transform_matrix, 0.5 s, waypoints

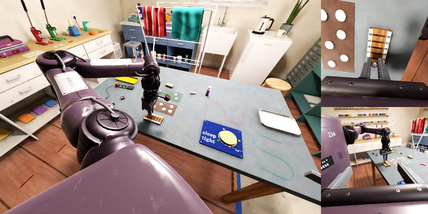R 339 -71 282, -28 96 -7, 96 28 1, 110. L 293 471 51, -1 7 -100, -81 -59 -3, 15. Camera 98 68 552, 38 58 -72, 84 -55 0
right matrix: -0.032 0.961 -0.276 0.339 0.064 0.278 0.959 -0.071 0.997 0.013 -0.070 0.282; gripper: 0.110
left matrix: 0.591 -0.806 -0.014 0.293 -0.804 -0.591 0.066 0.471 -0.061 -0.027 -0.998 0.051; gripper: 0.015

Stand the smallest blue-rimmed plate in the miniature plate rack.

right matrix: -0.032 0.961 -0.276 0.339 0.063 0.277 0.959 -0.071 0.997 0.014 -0.070 0.282
left matrix: 0.559 -0.827 -0.061 0.289 -0.822 -0.562 0.088 0.468 -0.107 0.001 -0.994 0.042; gripper: 0.013
